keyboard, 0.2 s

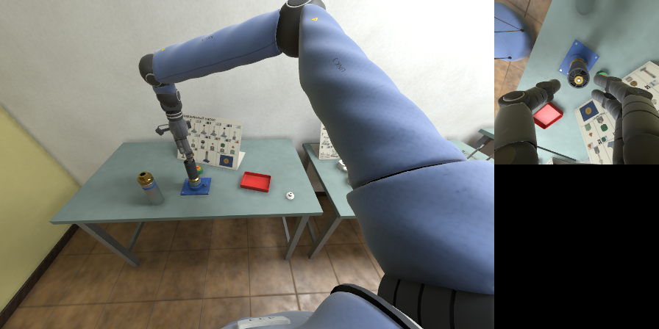R -281 470 611, 1 100 0, -52 1 85, 57, tips 0 -41 177, 15 39 178, -15 39 178. Base. Head -16 41. Camera 707, 0 66 75, 100 0 0

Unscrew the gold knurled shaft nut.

> f2 x18 thumb 0 11 0 index 0 -11 0 middle 0 -11 0
